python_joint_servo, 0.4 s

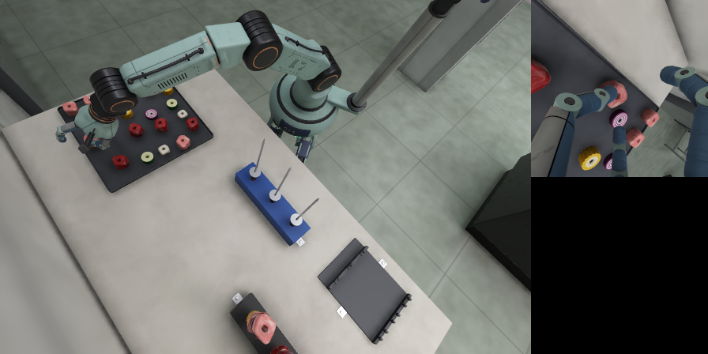R joints 43 41 54 -10 46 72, 533 -553 74, 20 -53 -82, -33 -83 45, 68, tips 0 -12 147, 50 29 147, -50 29 147. Torso joints 63. Base. Camera 773 -45 743, -44 0 -90, -32 93 16
arm.servo_j([0.745, 0.707, 0.939, -0.183, 0.800, 1.262])
arm.gripper.move(0.068)
arm.move_thumb(0.000, -0.012, 0.147)
arm.move_index(0.050, 0.029, 0.147)
arm.move_middle(-0.050, 0.029, 0.147)
torso.move(0.063)
base.move(0.000, 0.000, 0.000)

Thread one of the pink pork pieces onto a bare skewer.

arm.servo_j([0.761, 0.812, 0.860, -0.166, 0.764, 1.232])
